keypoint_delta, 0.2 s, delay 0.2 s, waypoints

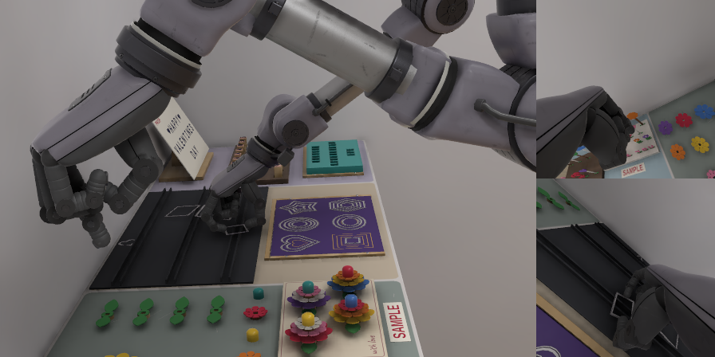R -91 496 1289, 0 100 0, -100 0 -6, 19, tips 16 22 108, 23 69 109, 5 44 71, -11 40 63, -27 38 57. L -148 217 575, 0 100 0, 99 0 12, 0, tips 21 -44 80, 20 -47 125, 5 -44 74, -11 -40 66, -27 -37 59. Base. Camera 500, -2 30 95, 100 7 0

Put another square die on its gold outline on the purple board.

R500498500485500499515500501t500504499i500497500m500500495r500501496l500500498 L500500500t500500500i500500501m500500500r500500500l500500500 B500500500
